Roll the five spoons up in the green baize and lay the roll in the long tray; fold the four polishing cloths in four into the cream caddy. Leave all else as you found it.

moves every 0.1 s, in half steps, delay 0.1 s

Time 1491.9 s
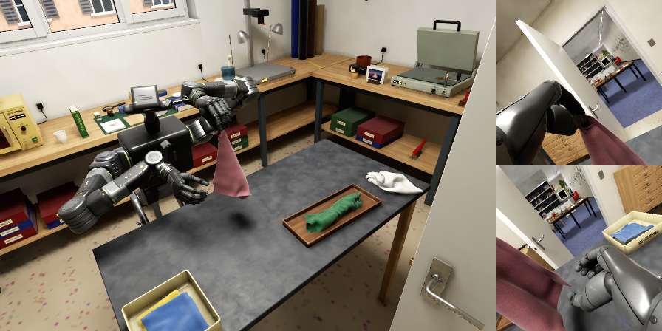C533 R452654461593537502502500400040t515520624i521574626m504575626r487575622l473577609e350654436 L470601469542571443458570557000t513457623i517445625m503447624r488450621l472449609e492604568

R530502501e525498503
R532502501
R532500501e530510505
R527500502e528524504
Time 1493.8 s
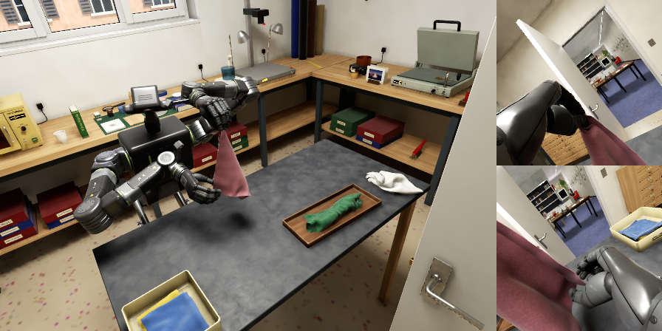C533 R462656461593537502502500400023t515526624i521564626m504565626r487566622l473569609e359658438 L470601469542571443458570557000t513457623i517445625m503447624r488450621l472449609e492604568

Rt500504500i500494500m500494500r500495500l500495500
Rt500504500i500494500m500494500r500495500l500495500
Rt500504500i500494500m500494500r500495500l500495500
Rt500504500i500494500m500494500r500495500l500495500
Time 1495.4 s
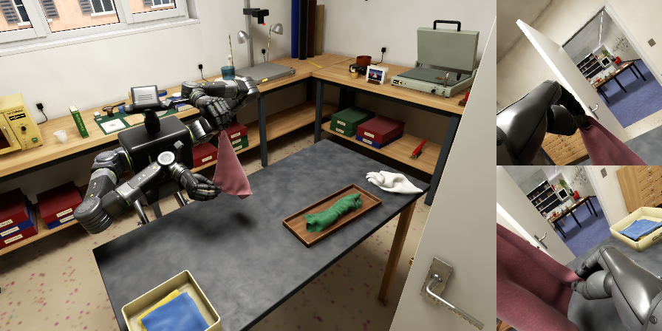C533 R462656461593537502502500400000t515541625i522550625m503547625r487547622l473549609e359658438 L470601469542571443458570557000t513457623i517445625m503447624r488450621l472449609e492604568

Rm503491495
hold
Rt505530483
Rt505529484
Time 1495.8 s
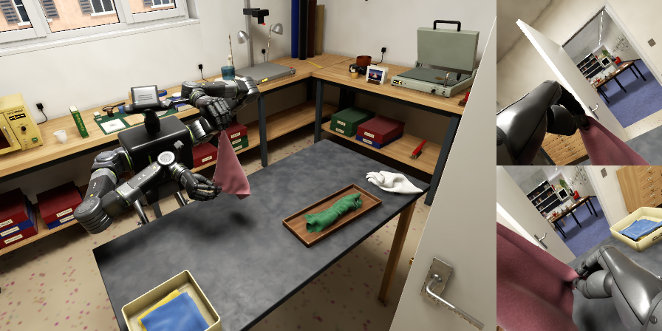C533 R462656461593537502502500400000t515546623i523552626m502546625r487547622l473549609e359658438 L470601469542571443458570557000t513457623i517445625m503447624r488450621l472449609e492604568

hold
hold
hold
hold
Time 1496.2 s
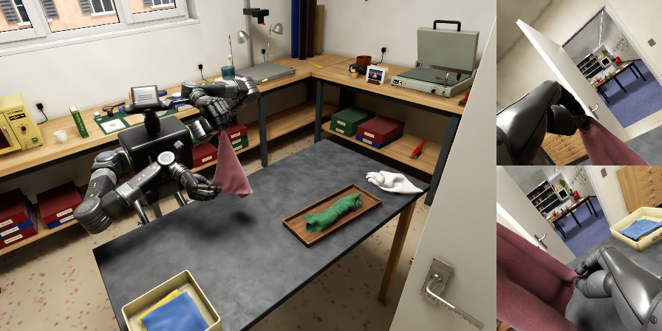C533 R462656461593537502502500400000t515548622i523553626m503546625r487547622l473549609e359658438 L470601469542571443458570557000t513457623i517445625m503447624r488450621l472449609e492604568

hold
R497500501
hold
hold
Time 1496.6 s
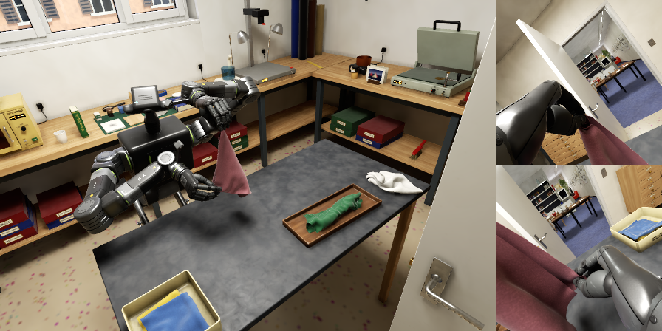C533 R462656461593537502502500400000t515548622i523553626m503546625r487547622l473549609e359658438 L470601469542571443458570557000t513457623i517445625m503447624r488450621l472449609e492604568

hold
hold
hold
hold
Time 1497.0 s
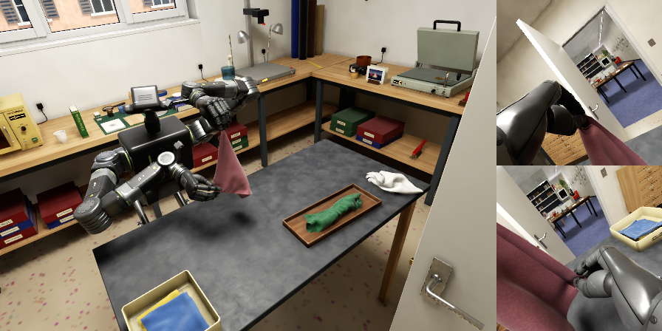C533 R462656461593537502502500400000t515548622i523553626m503546625r487547622l473549609e359658438 L470601469542571443458570557000t513457623i517445625m503447624r488450621l472449609e492604568

hold
hold
hold
hold
hold
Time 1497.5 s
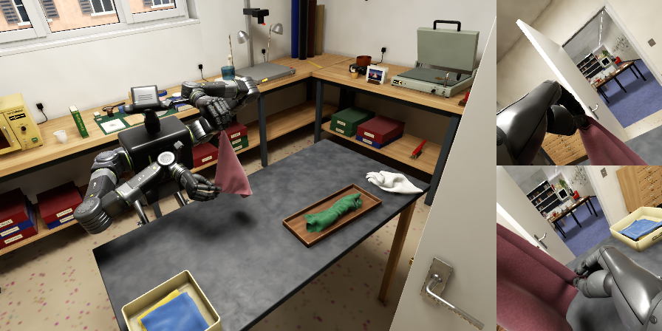C533 R462656461593537502502500400000t515548622i523553626m503546625r487547622l473549609e359658438 L470601469542571443458570557000t513457623i517445625m503447624r488450621l472449609e492604568

hold
hold
hold
hold
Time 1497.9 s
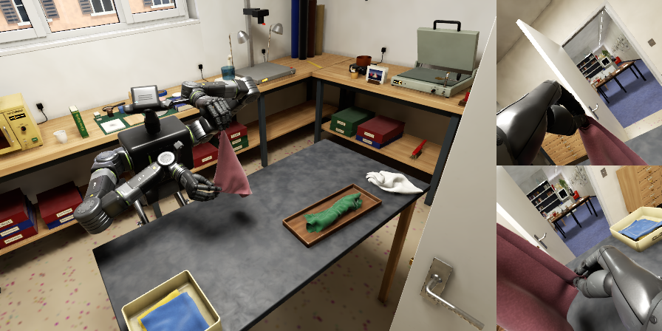C533 R462656461593537502502500400000t515548622i523553626m503546625r487547622l473549609e359658438 L470601469542571443458570557000t513457623i517445625m503447624r488450621l472449609e492604568

hold
hold
hold
hold
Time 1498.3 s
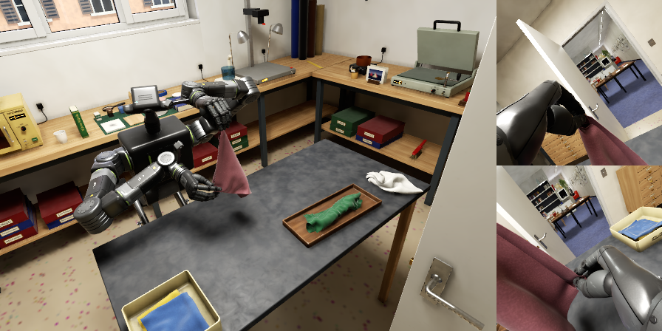C533 R462656461593537502502500400000t515548622i523553626m503546625r487547622l473549609e359658438 L470601469542571443458570557000t513457623i517445625m503447624r488450621l472449609e492604568

hold
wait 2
R496494500499500504500 L500496506
R491490501500498506500 L501496509502500501500
R482484502498494510500 L504494518505500504500
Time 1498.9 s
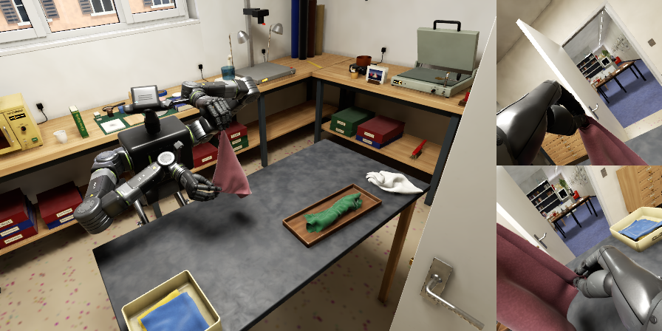C533 R462656461592539502502500400000t515548622i523553626m503546625r487547622l473549609e359657438 L471601470542571443458570557000t513457623i517445625m503447624r488450621l472449609e492604569

R475480503496490516500 L506494524506500507500
R471476502494488521500 L508492531508500507500
R470472501493488523500 L507494533510502508500
R467472503493486523500 L509496533512502509500
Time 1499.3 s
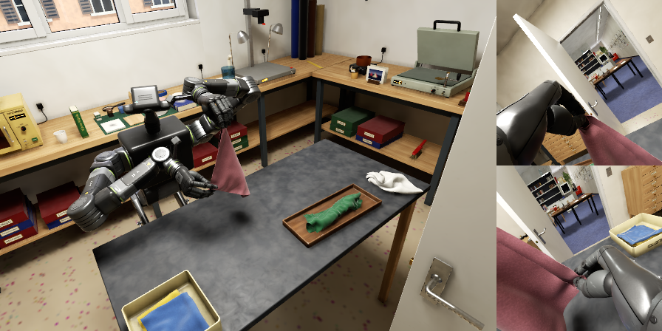C533 R458653461588547506508498400000t515549622i523554627m503546625r487547622l473549609e355653437 L472600474539575446456567560000t513457623i517445625m503447624r488450621l472449609e493605571

R466470504493486525500 L509500533512500509500
R466470504493488525500 L507502533512500509500
R467470503491488524500t504526485e475456503 L503504531509500510500
R467472503491488524500 L504506529509502510500
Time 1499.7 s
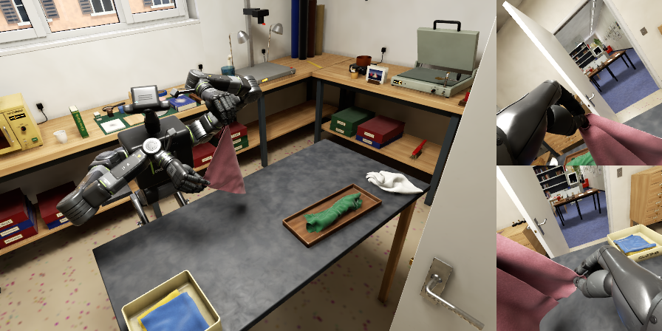C533 R450647462577563511518495402000t515549622i523554627m503546625r487547622l473549609e349643437 L474601481533581453452558566000t513457623i517445625m503447624r488450621l472449609e495606576

R467472503491488524500 L502508529510502508500
R466470504491488524500 L502510529512500509500
R466472504489488524500 L498512527512500509500m501508496
R466472504489488524500 L499514525510500508500
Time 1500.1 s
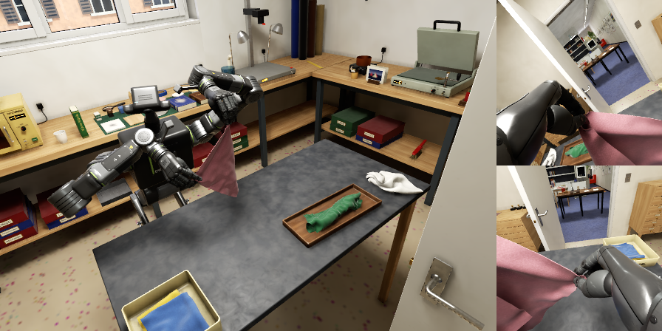C533 R445643462566574513526493404000t515550622i523555627m503546625r487547622l473549609e346638438 L474603486529586457450551569000t513457623i517445625m503447624r488450621l472449609e496607578

R467472503487488523500 L497516525510500508500e503502516
R466472504487488523500 L496520522512500509500
R466472504487490523500 L492520522512500509500
R466472504487490523500 L490522520512500509500
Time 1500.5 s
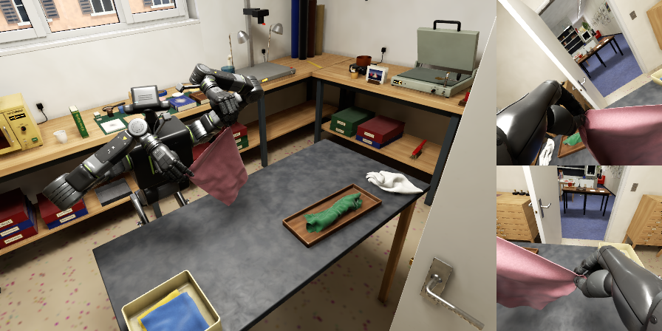C533 R438638463553584511535490407000t515550621i523555627m503546625r487547622l473549609e344632440 L474607490523590463447543573000t513457623i517445625m503447624r488450621l472449609e496608581

R467472503485490522500 L489522517509500510500
R466474504486490520500 L487526517509500510500
R466474504486490520500 L485528516512500509500
R466472506484490520500e488466515 L482528513512502509500
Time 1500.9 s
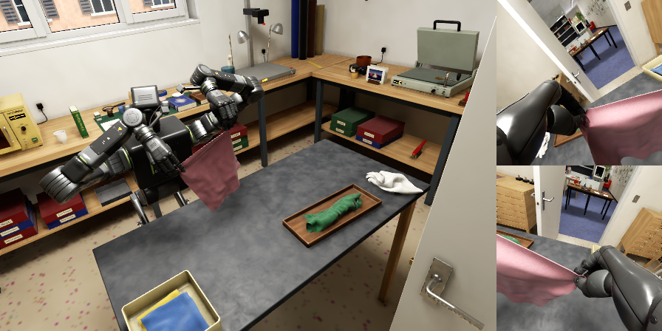C533 R431634464539592506543488411000t515551621i524555627m503546625r487547622l473549609e343626442 L471612494517594469444535576000t513457623i517445625m503447624r488450621l472449609e497609581

R466472504483490522500e482458519 L479528509512502509500
R464472504483490522500t504524486e475456521 L478530509510500508500
R464474504484490520500e472456524 L476530508510500508500
R466476504483492517500e474462522 L476528506510500508500
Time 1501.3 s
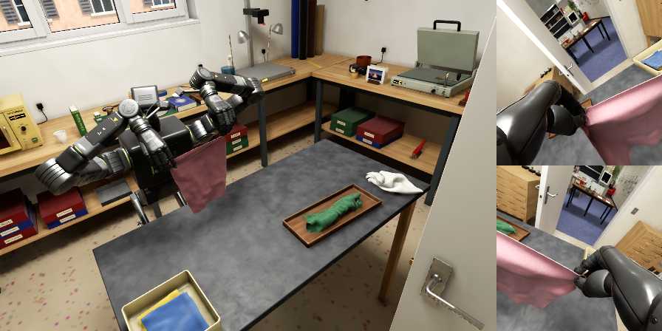C533 R424628464524597497552485416000t515551621i524555627m503546625r487547622l473549609e339617446 L467619496511597477443525578000t514457623i517445625m503447625r488450621l472449609e497609580

R471480502486494514500e480470520 L479526505511500506500
R480484501489496511500e485476516 L486518503507500505500
R485490499493498506500e483484511 L492512503506500502500
R491492501497498503500e489490507
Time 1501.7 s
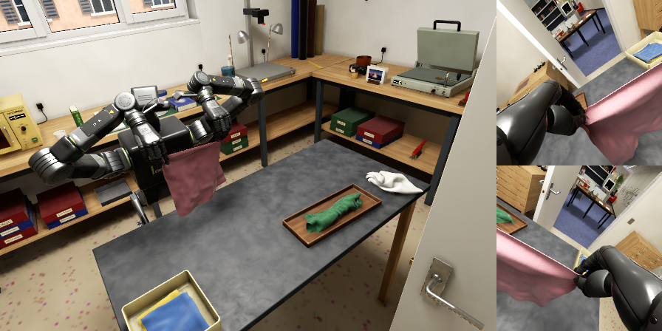C533 R419625465515598490557483420000t515551621i524555627m503546625r487547622l473549609e335612450 L463624497506598482442518580000t514457623i517445625m503447625r488450621l472449609e497609578

L499502504
hold
hold
hold
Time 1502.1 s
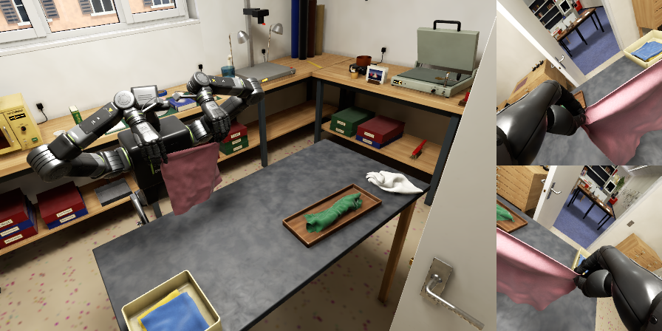C533 R418625465514598490558483421000t515551621i524555627m503546625r487547622l473549609e335611450 L462624497506598483442517580000t514457623i517445625m503447625r488450621l472449609e497609578

hold
hold
hold
hold
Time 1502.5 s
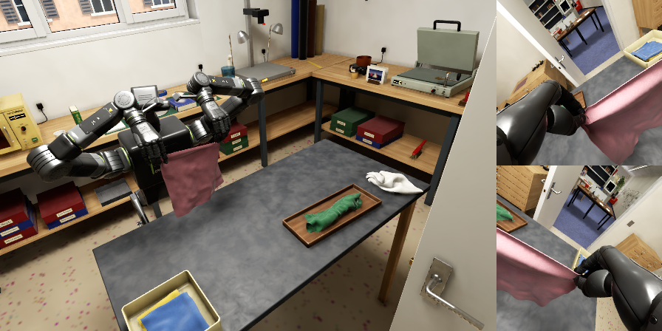C533 R418625465514598490558483421000t515551621i524555627m503546625r487547622l473549609e335611450 L462624497506598483443517580000t514457623i517445625m503447625r488450621l472449609e497609578

hold
hold
hold
hold
